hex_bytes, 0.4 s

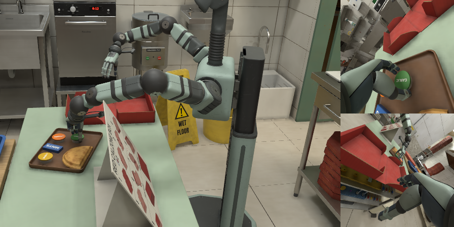R -263 717 1880, -7 98 -19, -28 -21 -94, 81, tips 12 -11 103, 18 89 104, 3 89 105, -11 90 102. L -331 786 1371, 0 100 0, 49 0 -87, 56, tips 13 -6 105, 20 -75 105, 5 -74 105, -9 -34 55. Base. Camera 1674, 2 44 90, 100 -5 0

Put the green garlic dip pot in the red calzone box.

8008008008008008000008008008008008008008008008008008008007FA80785E8008008007308017C98007FF84D7FF7FF84B800800800800800800800
